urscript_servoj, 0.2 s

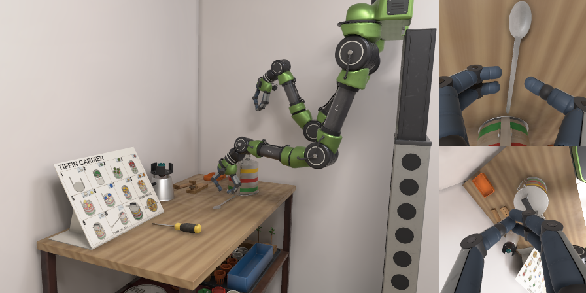R joints -5 27 129 -21 -104 -162, 582 -220 1241, 26 0 -97, -87 43 -23, 0, tips 0 -5 145, 12 4 146, -12 5 146. L joints -14 11 85 -13 -52 -161, 613 115 877, 9 0 -100, 100 3 9, 29, tips 0 24 129, 12 -22 131, -12 -24 131. Torso joints 718. Base. Camera -40 1642 1342, 40 -90 -15, -91 -41 2
servoj([-0.0828, 0.4774, 2.2477, -0.3581, -1.8128, -2.8230]) # right
rq_move(255) # right
set_thumb([0.000, -0.005, 0.145]) # right
set_index([0.012, 0.004, 0.146]) # right
set_middle([-0.012, 0.005, 0.146]) # right
servoj([-0.2397, 0.1911, 1.4786, -0.2343, -0.9125, -2.8026]) # left
rq_move(196) # left
set_thumb([0.000, 0.024, 0.129]) # left
set_index([0.012, -0.022, 0.131]) # left
set_middle([-0.012, -0.024, 0.131]) # left
set_torso([0.718])
set_base([0.000, 0.000, 0.0000])

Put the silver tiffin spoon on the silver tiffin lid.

servoj([-0.0828, 0.4774, 2.2495, -0.3579, -1.8145, -2.8233]) # right
set_thumb([0.000, -0.003, 0.144]) # right
set_index([0.012, 0.002, 0.146]) # right
set_middle([-0.012, 0.003, 0.145]) # right
servoj([-0.2437, 0.2120, 1.4283, -0.2216, -0.8914, -2.8255]) # left
rq_move(204) # left
set_thumb([0.000, 0.021, 0.128]) # left
set_index([0.012, -0.019, 0.130]) # left
set_middle([-0.012, -0.021, 0.130]) # left
